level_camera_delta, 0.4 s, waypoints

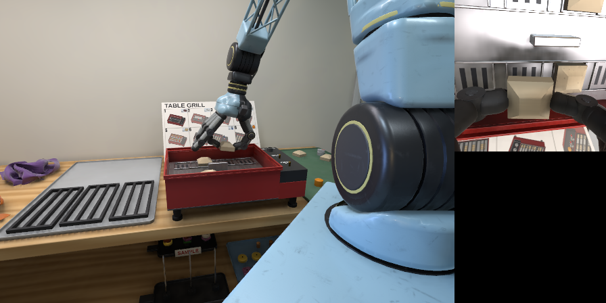R -4 221 755, -19 98 -4, -96 -19 -21, 41, tips 0 -34 158, 30 103 173, 0 30 160, -30 94 176. Base. Camera 372, 0 30 95, 100 0 0

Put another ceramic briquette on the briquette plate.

R500503500500500500485t500507498i500505497m500490497r500500500 B500500500
